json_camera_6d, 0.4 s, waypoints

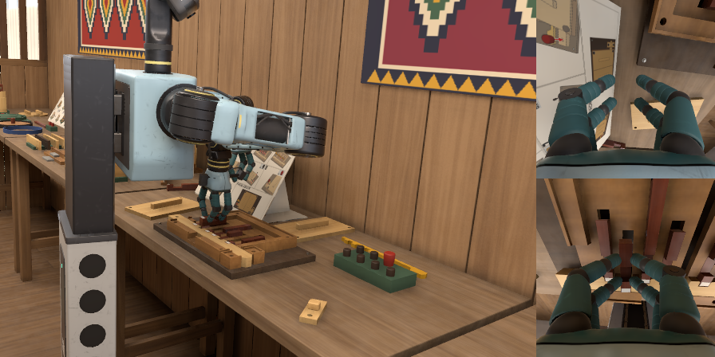R -151 103 1528, -12 95 28, 59 29 -75, 9, tips 19 -12 129, 19 13 130, -19 13 130, -19 -12 130. L -101 -8 1752, -7 97 22, -72 10 -68, 26, tips 19 21 131, 19 -21 131, -19 -21 131, -19 21 131. Base. Camera 1313, 6 -97 -22
{"right": {"position": [-0.151, 0.103, 1.528], "rotation": [0.797, -0.075, 0.600, 0.593, 0.290, -0.751], "gripper": 0.009, "thumb": [0.019, -0.012, 0.129], "index": [0.019, 0.013, 0.130], "middle": [-0.019, 0.013, 0.130], "ring": [-0.019, -0.012, 0.130]}, "left": {"position": [-0.101, -0.008, 1.752], "rotation": [0.687, 0.202, -0.698, -0.723, 0.100, -0.683], "gripper": 0.026, "thumb": [0.019, 0.021, 0.131], "index": [0.019, -0.021, 0.131], "middle": [-0.019, -0.021, 0.131], "ring": [-0.019, 0.021, 0.131]}, "base": [0.000, 0.000, 0.000]}

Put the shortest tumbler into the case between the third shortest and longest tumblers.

{"right": {"position": [-0.152, 0.113, 1.529], "rotation": [0.797, -0.073, 0.600, 0.596, 0.258, -0.760], "gripper": 0.000, "thumb": [0.019, 0.013, 0.115], "index": [0.019, -0.028, 0.098], "middle": [-0.019, -0.027, 0.098], "ring": [-0.019, 0.027, 0.100]}, "left": {"position": [-0.101, -0.008, 1.752], "rotation": [0.687, 0.203, -0.698, -0.723, 0.100, -0.683], "gripper": 0.026, "thumb": [0.019, 0.021, 0.131], "index": [0.019, -0.021, 0.131], "middle": [-0.019, -0.021, 0.131], "ring": [-0.019, 0.021, 0.131]}, "base": [0.000, 0.000, 0.000]}
